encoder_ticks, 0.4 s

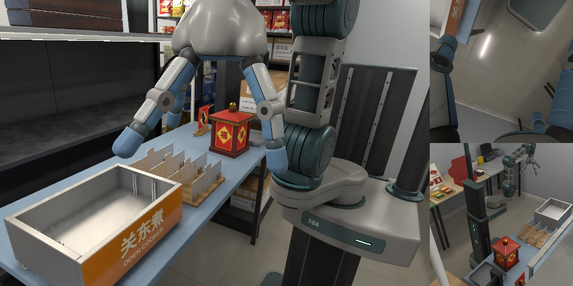R joints 25 -17 -6 85 0 101 -87, 492 -114 405, 0 0 -100, 21 98 0, 160, tips 0 -93 158, 124 0 139, 0 93 158, -124 0 139. Torso joints 581. Base. Camera 762 57 521, -78 -50 -37, -55 83 5
2337,1859,1985,3012,2050,3196,1059,160,0,-93,158,124,0,139,0,93,158,-124,0,139,581,0,0,2048

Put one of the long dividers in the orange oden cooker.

2507,2045,2026,3087,2110,3080,1294,160,0,-93,158,124,0,138,0,93,158,-124,0,138,581,0,0,2048
